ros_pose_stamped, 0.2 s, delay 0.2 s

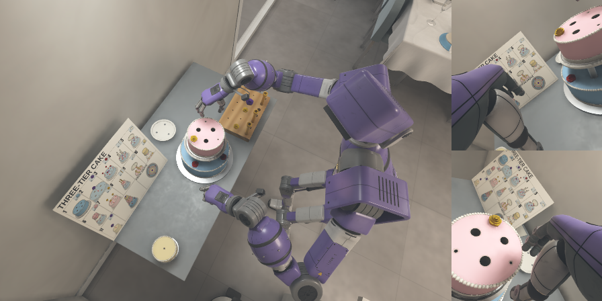R 570 -113 1015, 1 0 -100, 90 43 1, 58, tips 15 10 124, 24 83 126, 6 83 126, -10 40 65. L 476 221 974, 17 -6 -98, -92 35 -18, 70, tips 15 12 123, 15 -101 125, 6 -44 74, -10 -40 66. Base. Camera 455 477 1901, 2 -44 -90, -97 -22 8
right_pose: {position: {x: 0.5702, y: -0.1126, z: 1.0153}, orientation: {x: 0.533, y: 0.846, z: 0.003, w: 0.004}}
right_gripper: {position: 0.0581}
right_thumb: {thumb_x: 0.0146, thumb_y: 0.0101, thumb_z: 0.1243}
right_index: {index_x: 0.0240, index_y: 0.0830, index_z: 0.1258}
right_middle: {middle_x: 0.0063, middle_y: 0.0833, middle_z: 0.1256}
right_ring: {ring_x: -0.0098, ring_y: 0.0404, ring_z: 0.0655}
left_pose: {position: {x: 0.4759, y: 0.2215, z: 0.9735}, orientation: {x: -0.566, y: 0.819, z: -0.073, w: 0.051}}
left_gripper: {position: 0.0697}
left_thumb: {thumb_x: 0.0147, thumb_y: 0.0121, thumb_z: 0.1230}
left_index: {index_x: 0.0148, index_y: -0.1014, index_z: 0.1250}
left_middle: {middle_x: 0.0064, middle_y: -0.0437, middle_z: 0.0740}
left_ring: {ring_x: -0.0099, ring_y: -0.0405, ring_z: 0.0658}
base: {forward: 0.0000, left: 0.0000, turn_left: 0.000}

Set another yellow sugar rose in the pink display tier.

right_pose: {position: {x: 0.5172, y: -0.1808, z: 0.9626}, orientation: {x: 0.533, y: 0.846, z: 0.001, w: 0.001}}
right_gripper: {position: 0.0584}
right_thumb: {thumb_x: 0.0147, thumb_y: 0.0096, thumb_z: 0.1243}
right_index: {index_x: 0.0239, index_y: 0.0832, index_z: 0.1258}
right_middle: {middle_x: 0.0063, middle_y: 0.0835, middle_z: 0.1256}
right_ring: {ring_x: -0.0098, ring_y: 0.0403, ring_z: 0.0661}
left_pose: {position: {x: 0.4758, y: 0.2214, z: 0.9735}, orientation: {x: -0.566, y: 0.819, z: -0.072, w: 0.051}}
left_gripper: {position: 0.0700}
left_thumb: {thumb_x: 0.0146, thumb_y: 0.0121, thumb_z: 0.1231}
left_index: {index_x: 0.0142, index_y: -0.1055, index_z: 0.1234}
left_middle: {middle_x: 0.0064, middle_y: -0.0437, middle_z: 0.0736}
left_ring: {ring_x: -0.0099, ring_y: -0.0402, ring_z: 0.0657}
base: {forward: 0.0000, left: 0.0001, turn_left: 0.000}
